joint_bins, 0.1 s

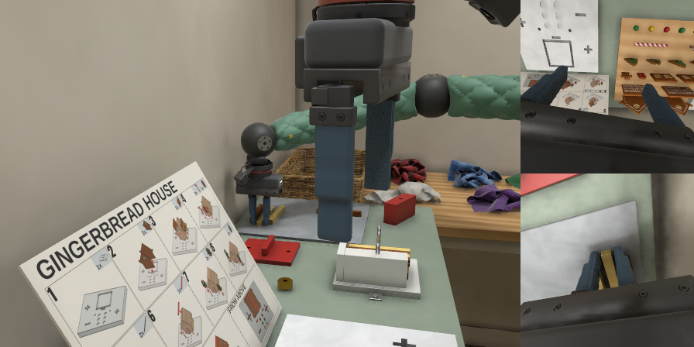R joints 89 24 -100 71 -88 80 -51, 951 -87 22, 0 0 -100, 99 14 0, 22. L joints 29 105 -13 114 109 -99 21, 519 631 347, 0 0 -100, 0 100 0, 110. Torso joints 623. Base. Camera 436 968 453, 42 -87 -25, -90 -43 -2

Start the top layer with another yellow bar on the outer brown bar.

128 128 128 127 129 128 127 26 128 128 128 128 128 128 128 255 128 128 128 128
